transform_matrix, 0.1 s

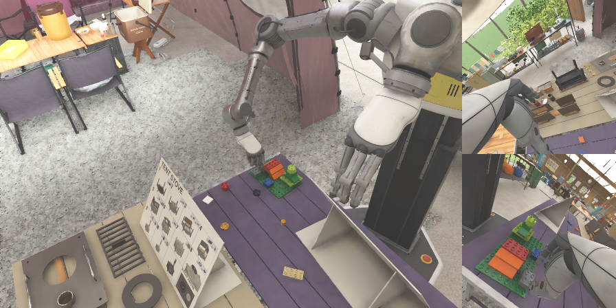R 323 -482 68, 0 1 -100, 20 98 1, 21, tips 14 24 133, 19 75 135, 7 47 72, -11 45 64. L 659 45 623, 0 0 -100, -100 0 0, 104, tips 9 10 133, 25 -112 135, 7 -113 135, -11 -113 131. Base. Camera 1090 192 1057, -51 -54 -67, -68 73 -7
right matrix: -0.980 0.199 0.002 0.323 0.199 0.980 0.007 -0.482 -0.001 0.007 -1.000 0.068; gripper: 0.021; thumb: 0.014 0.024 0.133; index: 0.019 0.075 0.135; middle: 0.007 0.047 0.072; ring: -0.011 0.045 0.064
left matrix: 0.001 -1.000 -0.002 0.659 -1.000 -0.001 0.002 0.045 -0.002 0.002 -1.000 0.623; gripper: 0.104; thumb: 0.009 0.010 0.133; index: 0.025 -0.112 0.135; middle: 0.007 -0.113 0.135; ring: -0.011 -0.113 0.131
base: 0.000 0.000 0.000

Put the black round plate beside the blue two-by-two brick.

right matrix: -0.980 0.200 0.001 0.322 0.200 0.980 0.010 -0.482 0.001 0.010 -1.000 0.077; gripper: 0.022; thumb: 0.014 0.025 0.134; index: 0.017 0.076 0.135; middle: 0.006 0.047 0.078; ring: -0.011 0.044 0.070
left matrix: 0.001 -1.000 -0.003 0.659 -1.000 -0.001 0.002 0.045 -0.002 0.003 -1.000 0.623
